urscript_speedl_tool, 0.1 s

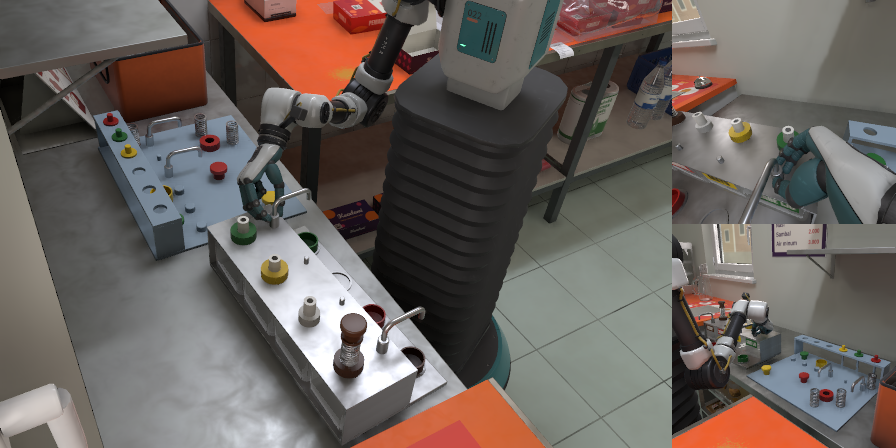R -67 894 1022, 37 76 -53, -82 1 -57, 11, tips 15 33 124, 23 61 125, 6 58 125, -10 43 56, -22 41 51. Base. Camera 1834, 5 67 74, 100 -7 0

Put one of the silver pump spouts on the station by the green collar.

speedl(in_tool([-0.009, -0.001, 0.010, 0.00, 0.00, 0.00]), a=5)
rq_move(255)
set_thumb([-0.011, -0.071, 0.024])
set_index([0.007, 0.045, 0.018])
set_middle([0.001, 0.013, 0.007])
set_ring([0.000, 0.000, 0.000])
set_little([0.000, 0.000, 0.000])
set_base([0.000, 0.000, 0.00])
